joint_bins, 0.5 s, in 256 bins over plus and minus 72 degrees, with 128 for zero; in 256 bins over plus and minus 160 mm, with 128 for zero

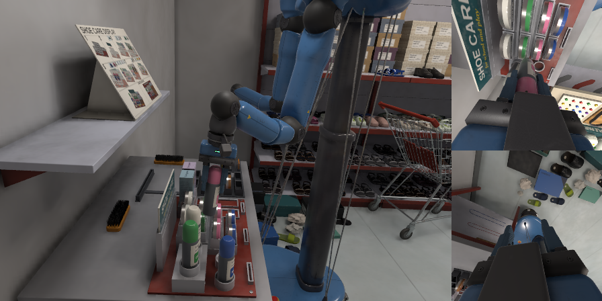R joints 52 -2 101 1 -99 0, 295 -484 927, 1 0 -100, -79 -62 -1, 59. L joints 42 9 109 1 -110 -134, 392 497 1039, 10 8 -99, -99 3 -10, 38. Torso joints 836. Base. Camera 381 1239 1421, -2 -94 -35, -100 0 5

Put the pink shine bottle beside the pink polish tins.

128 128 128 128 128 128 161 143 134 93 127 144 91 90 128 128 128 128
